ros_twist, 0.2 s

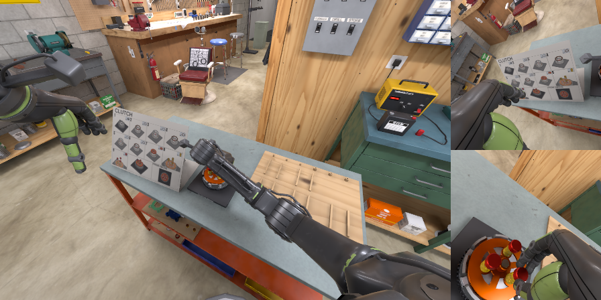R 563 -97 115, 0 1 -100, 70 -71 -1, 14, tips 16 33 124, 24 61 125, 6 61 125, -10 42 56, -22 42 51. L 424 195 426, 0 -1 -100, -100 0 0, 96, tips 15 12 123, 21 -106 124, 4 -106 125, -13 -107 122, -28 -104 102. Base. Camera 106 -16 656, 72 -17 -67, -22 -97 0

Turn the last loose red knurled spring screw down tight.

right_twist: {linear: {x: -0.002, y: 0.002, z: -0.001}, angular: {x: -0.03, y: 0.00, z: -0.62}}
right_gripper: {position: 0.000}
right_thumb: {thumb_x: 0.000, thumb_y: 0.000, thumb_z: 0.000}
right_index: {index_x: 0.000, index_y: 0.000, index_z: 0.000}
right_middle: {middle_x: -0.001, middle_y: 0.006, middle_z: 0.000}
right_ring: {ring_x: 0.002, ring_y: 0.008, ring_z: -0.004}
right_little: {little_x: 0.000, little_y: 0.000, little_z: 0.000}
left_twist: {linear: {x: 0.000, y: 0.000, z: 0.000}, angular: {x: 0.00, y: 0.00, z: 0.00}}
left_gripper: {position: 0.096}
left_thumb: {thumb_x: 0.000, thumb_y: 0.000, thumb_z: 0.000}
left_index: {index_x: 0.000, index_y: 0.000, index_z: 0.000}
left_middle: {middle_x: 0.000, middle_y: 0.000, middle_z: 0.000}
left_ring: {ring_x: 0.000, ring_y: 0.000, ring_z: 0.000}
left_little: {little_x: 0.000, little_y: 0.000, little_z: 0.000}
cmd_vel: {linear: {x: 0.000, y: 0.000}, angular: {z: 0.00}}
